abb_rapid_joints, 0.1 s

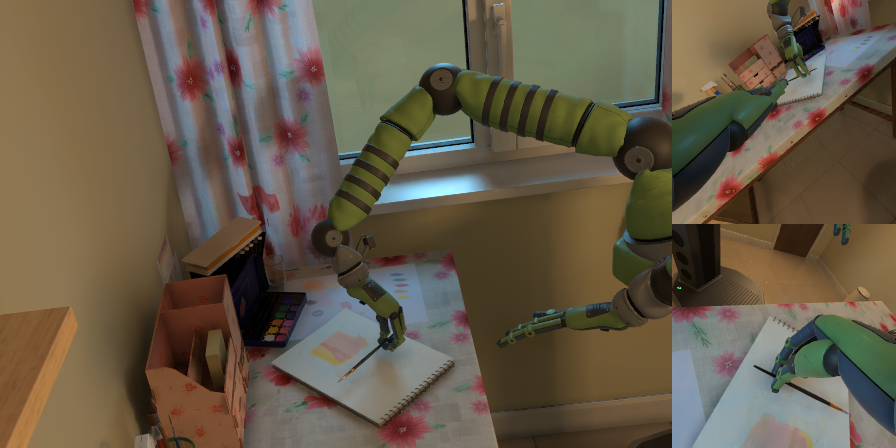R joints 73 52 42 86 -28 64 -115, 455 -586 44, -5 -9 -99, -1 100 -9, 2, tips 15 30 147, 24 47 144, 6 48 144. L joints -3 66 41 131 -153 45 102, 385 -188 120, 10 -19 -98, -47 86 -21, 31, tips 63 -122 85, 27 -162 112, 4 -174 118. Torso joints 507. Camera 1421 435 1125, -57 -66 -49, -70 70 -14
T_ROB_R: MoveAbsJ [73.0,52.0,42.0,86.2,-27.7,64.0,-114.7], vmax, fine, tool0;
T_ROB_R: g_MoveTo 2.1;
T_ROB_R: Set_thumb [15.3,30.5,146.7];
T_ROB_R: Set_index [23.8,47.1,143.6];
T_ROB_R: Set_middle [6.0,48.0,143.6];
T_ROB_L: MoveAbsJ [-2.7,65.9,40.9,131.0,-153.2,44.5,102.4], vmax, fine, tool0;
T_ROB_L: g_MoveTo 31.1;
T_ROB_L: Set_thumb [62.6,-122.1,84.8];
T_ROB_L: Set_index [27.1,-162.4,112.2];
T_ROB_L: Set_middle [4.1,-173.9,118.4];
Set_torso [507.3];

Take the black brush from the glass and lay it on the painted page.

T_ROB_R: MoveAbsJ [72.8,53.1,41.5,85.8,-28.3,63.3,-115.0], vmax, fine, tool0;
T_ROB_R: g_MoveTo 0.0;
T_ROB_R: Set_thumb [16.0,43.2,145.5];
T_ROB_R: Set_index [21.0,39.5,139.7];
T_ROB_R: Set_middle [6.1,42.3,140.8];
T_ROB_L: g_MoveTo 31.4;
T_ROB_L: Set_thumb [62.4,-122.2,84.8];
T_ROB_L: Set_index [27.0,-162.5,112.2];
T_ROB_L: Set_middle [4.0,-174.1,118.1];
